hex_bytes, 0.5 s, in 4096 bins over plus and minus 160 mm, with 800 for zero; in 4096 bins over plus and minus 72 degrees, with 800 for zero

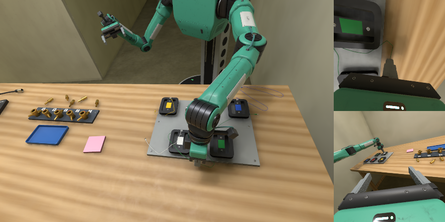R -364 402 982, 35 16 -92, -93 15 -33, 110. L 32 554 255, -8 98 -18, -22 -20 -96, 0. Camera 586, -10 74 67, 99 13 0

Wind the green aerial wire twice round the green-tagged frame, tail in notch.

8008008008008008000007D98E381176B7DE7A8FFF
